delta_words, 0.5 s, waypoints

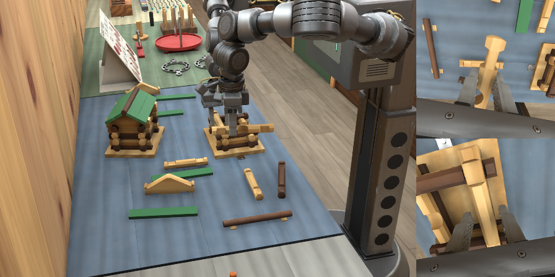R 7 757 1457, 0 100 0, -98 0 -20, 40. L 41 637 1188, 0 100 0, -2 0 100, 22. Base. Camera 838, -2 49 87, 100 4 0

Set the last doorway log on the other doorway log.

R right 8 up 67 away 12 tipnear 12 cw 18 L left 4 up 1 away 17 tipaway 3 tipleft 2 close 22 B500500500
